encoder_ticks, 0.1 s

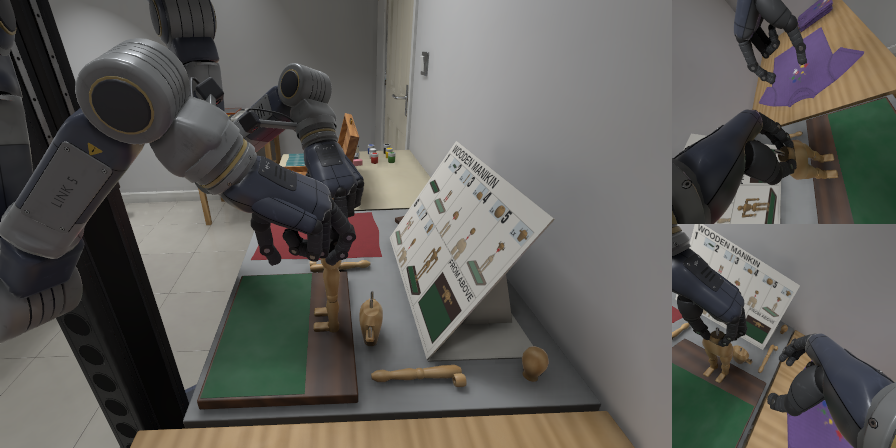R joints 54 16 -48 122 33 -95 -1, 418 -170 261, -4 20 -98, 96 27 2, 53, tips 15 13 124, 24 80 125, 7 81 125, -10 40 66, -22 40 59. L joints -43 17 20 106 14 -90 -30, 413 -24 214, 1 0 -100, -57 82 0, 17, tips 15 -28 124, 24 -58 126, 6 -63 125, -10 -43 56, -22 -42 51. Torso joints 717. Base. Camera 541 -524 491, -20 87 -46, 98 21 -3
2663,2229,1499,3438,2420,966,2035,53,15,13,124,24,80,125,7,81,125,-10,40,66,-22,40,59,1564,2242,2278,3255,2203,1022,1703,17,15,-28,124,24,-58,126,6,-63,125,-10,-43,56,-22,-42,51,717,0,0,2048

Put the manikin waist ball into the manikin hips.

2663,2229,1499,3437,2421,966,2035,58,15,10,124,24,84,125,7,84,125,-10,40,66,-22,40,59,1564,2242,2278,3254,2202,1023,1703,16,15,-27,124,24,-59,126,6,-64,125,-10,-43,55,-21,-42,51,717,0,0,2048
